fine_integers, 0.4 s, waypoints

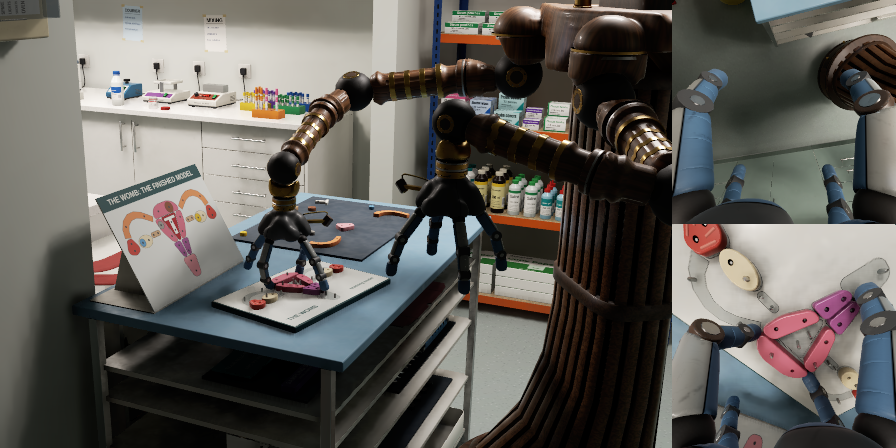R 736 -89 37, 0 0 -100, 72 69 0, 93, tips 0 -56 179, 125 0 172, 0 56 179, -125 0 172. L 479 432 234, 0 0 -100, -2 -100 0, 195, tips 0 110 179, 110 0 179, 0 -110 179, -110 0 179. Base. Camera 964 1904 774, -17 -94 -29, -98 17 1
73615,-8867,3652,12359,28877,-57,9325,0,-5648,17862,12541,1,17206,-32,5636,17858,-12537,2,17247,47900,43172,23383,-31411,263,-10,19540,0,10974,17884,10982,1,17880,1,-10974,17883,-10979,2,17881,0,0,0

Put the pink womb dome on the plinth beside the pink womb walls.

73620,-8860,3690,12356,28870,-49,9510,0,-5774,17858,12521,1,17216,-33,5748,17863,-12589,2,17186,47896,43163,23385,-31403,262,-13,19540,0,10974,17884,10980,1,17880,1,-10974,17883,-10983,2,17879,4,0,-1
